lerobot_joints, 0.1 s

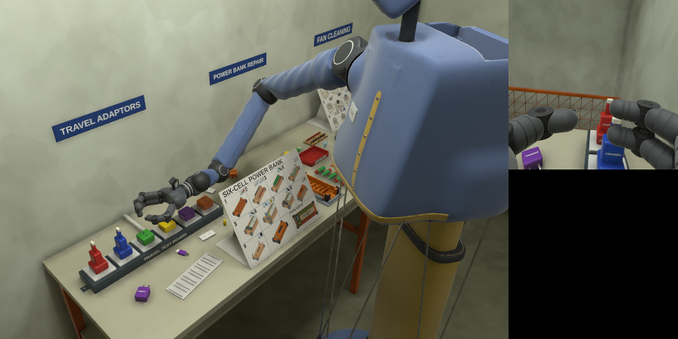R joints 36 58 -78 105 29 1 144, 814 -211 205, 81 59 -2, 59 -81 4, 31, tips 0 -28 159, 15 26 160, -15 26 160. Torso joints 918. Base. Camera 648 1022 1134, -15 -83 -54, -98 19 -1
{"j1.pos": 36.1, "j2.pos": 58.5, "j3.pos": -78.0, "j4.pos": 105.1, "j5.pos": 28.6, "j6.pos": 0.9, "j7.pos": 144.0, "grip.pos": 21, "thumb_x.pos": 0.0, "thumb_y.pos": -27.8, "thumb_z.pos": 158.6, "index_x.pos": 15.2, "index_y.pos": 26.1, "index_z.pos": 160.1, "middle_x.pos": -15.2, "middle_y.pos": 26.2, "middle_z.pos": 159.8, "t1.pos": 918.4, "forward.pos": 0.0, "left.pos": 0.0, "turn_left.pos": 0.0}

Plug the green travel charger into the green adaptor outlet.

{"j1.pos": 35.6, "j2.pos": 59.1, "j3.pos": -78.7, "j4.pos": 106.8, "j5.pos": 29.7, "j6.pos": 0.7, "j7.pos": 143.2, "grip.pos": 21, "thumb_x.pos": 0.0, "thumb_y.pos": -27.5, "thumb_z.pos": 159.0, "index_x.pos": 15.2, "index_y.pos": 26.2, "index_z.pos": 160.1, "middle_x.pos": -15.2, "middle_y.pos": 26.3, "middle_z.pos": 159.8, "t1.pos": 916.8, "forward.pos": 0.0, "left.pos": 0.0, "turn_left.pos": 0.0}
